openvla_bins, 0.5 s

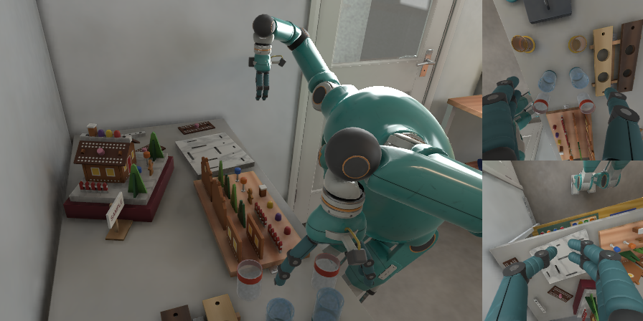R 69 -239 1255, -3 88 48, 13 48 -87, 16, tips 0 -17 145, 12 16 147, -12 16 147. L 140 193 582, -4 86 51, -99 2 -10, 126, tips 0 75 145, 12 -74 147, -12 -74 147. Base. Camera 652, 3 -86 -51

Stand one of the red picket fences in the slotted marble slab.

107 138 118 92 166 144 33 128 128 128 128 128 128 128 128 128 128 128 128 128 128 128 255 128 128 128 128 128 128 128 128 128 128 128 128
